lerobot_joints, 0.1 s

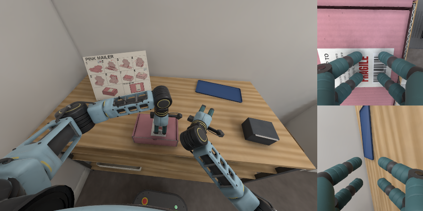R joints 9 17 -43 126 136 92 58, 493 -168 964, 83 -40 -39, -35 16 -92, 22, tips 19 -19 131, 19 19 131, -19 19 131, -19 -19 131. L joints 65 24 -75 101 68 -98 75, 426 41 889, -1 0 -100, -100 -5 1, 22, tips 19 19 131, 19 -19 131, -19 -19 131, -19 19 131. Torso joints 698. Base. Head 8 48. Camera 131 11 1396, 66 9 -74, 14 -99 0
{"right_j1.pos": 9.1, "right_j2.pos": 16.6, "right_j3.pos": -42.9, "right_j4.pos": 125.8, "right_j5.pos": 136.4, "right_j6.pos": 92.0, "right_j7.pos": 58.4, "right_grip.pos": 20, "right_thumb_x.pos": 18.7, "right_thumb_y.pos": -19.2, "right_thumb_z.pos": 131.0, "right_index_x.pos": 18.6, "right_index_y.pos": 19.1, "right_index_z.pos": 131.0, "right_middle_x.pos": -18.6, "right_middle_y.pos": 19.2, "right_middle_z.pos": 131.2, "right_ring_x.pos": -18.6, "right_ring_y.pos": -19.2, "right_ring_z.pos": 131.2, "left_j1.pos": 64.6, "left_j2.pos": 23.8, "left_j3.pos": -75.4, "left_j4.pos": 100.9, "left_j5.pos": 68.0, "left_j6.pos": -97.9, "left_j7.pos": 75.3, "left_grip.pos": 20, "left_thumb_x.pos": 18.7, "left_thumb_y.pos": 19.1, "left_thumb_z.pos": 131.3, "left_index_x.pos": 18.6, "left_index_y.pos": -19.0, "left_index_z.pos": 131.0, "left_middle_x.pos": -18.6, "left_middle_y.pos": -18.8, "left_middle_z.pos": 131.1, "left_ring_x.pos": -18.6, "left_ring_y.pos": 19.0, "left_ring_z.pos": 131.2, "t1.pos": 697.6, "forward.pos": 0.0, "left.pos": 0.0, "turn_left.pos": 0.0, "pan.pos": 8.0, "tilt.pos": 48.0}

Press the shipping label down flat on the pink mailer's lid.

{"right_j1.pos": 9.1, "right_j2.pos": 16.5, "right_j3.pos": -42.9, "right_j4.pos": 125.8, "right_j5.pos": 136.4, "right_j6.pos": 92.0, "right_j7.pos": 58.4, "right_grip.pos": 20, "right_thumb_x.pos": 18.7, "right_thumb_y.pos": -19.5, "right_thumb_z.pos": 131.0, "right_index_x.pos": 18.6, "right_index_y.pos": 19.7, "right_index_z.pos": 131.1, "right_middle_x.pos": -18.6, "right_middle_y.pos": 18.4, "right_middle_z.pos": 131.0, "right_ring_x.pos": -18.6, "right_ring_y.pos": -19.5, "right_ring_z.pos": 131.3, "left_j1.pos": 64.3, "left_j2.pos": 23.7, "left_j3.pos": -75.5, "left_j4.pos": 100.6, "left_j5.pos": 67.9, "left_j6.pos": -97.5, "left_j7.pos": 75.1, "left_grip.pos": 20, "left_thumb_x.pos": 18.7, "left_thumb_y.pos": 19.8, "left_thumb_z.pos": 131.3, "left_index_x.pos": 18.6, "left_index_y.pos": -19.2, "left_index_z.pos": 131.2, "left_middle_x.pos": -18.6, "left_middle_y.pos": -19.0, "left_middle_z.pos": 131.4, "left_ring_x.pos": -18.6, "left_ring_y.pos": 18.9, "left_ring_z.pos": 131.2, "t1.pos": 697.5, "forward.pos": 0.1, "left.pos": 0.1, "turn_left.pos": 0.0, "pan.pos": 7.9, "tilt.pos": 48.0}
